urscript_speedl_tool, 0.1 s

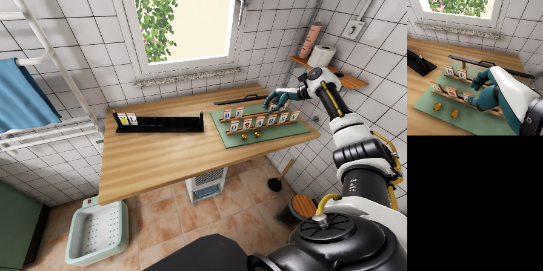R 309 431 599, -51 85 -14, -25 1 97, 20, tips 15 29 124, 23 64 125, 6 64 125, -10 41 66, -21 39 60. Base. Camera 570, 1 72 70, 100 -2 0

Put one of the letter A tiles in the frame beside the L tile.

speedl(in_tool([-0.007, 0.021, 0.121, 0.00, 0.00, 0.00]), a=5)
rq_move(202)
set_thumb([0.000, 0.000, 0.000])
set_index([0.000, 0.000, 0.000])
set_middle([0.000, 0.000, 0.000])
set_ring([0.000, 0.000, 0.000])
set_little([0.000, 0.000, 0.000])
set_base([0.000, 0.000, 0.00])
